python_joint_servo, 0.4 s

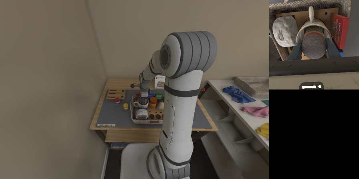R joints -9 17 123 0 39 -78, 474 62 169, 0 0 -100, 100 -5 0, 55. Torso joints 553. Base. Camera 5 147 748, 71 -2 -70, -3 -100 0
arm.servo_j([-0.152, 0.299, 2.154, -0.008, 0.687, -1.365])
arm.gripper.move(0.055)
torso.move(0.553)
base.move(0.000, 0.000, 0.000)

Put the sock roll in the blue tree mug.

arm.gripper.move(0.070)
